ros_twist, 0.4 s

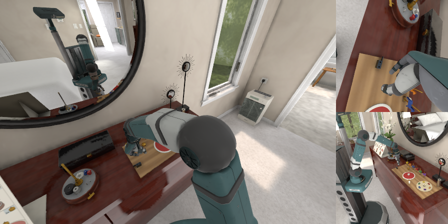R 431 324 84, 24 -45 -86, -1 89 -46, 21, tips 15 22 125, 16 72 126, 6 44 74. Base. Camera 27 173 675, 80 0 -60, 0 -100 0

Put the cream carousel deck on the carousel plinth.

twist: {linear: {x: -0.024, y: 0.016, z: -0.015}, angular: {x: 0.54, y: -0.03, z: -1.05}}
gripper: {position: 0.013}
thumb: {thumb_x: 0.000, thumb_y: 0.000, thumb_z: -0.001}
index: {index_x: 0.000, index_y: -0.010, index_z: -0.001}
middle: {middle_x: 0.000, middle_y: 0.000, middle_z: 0.000}
cmd_vel: {linear: {x: 0.000, y: 0.000}, angular: {z: 0.000}}
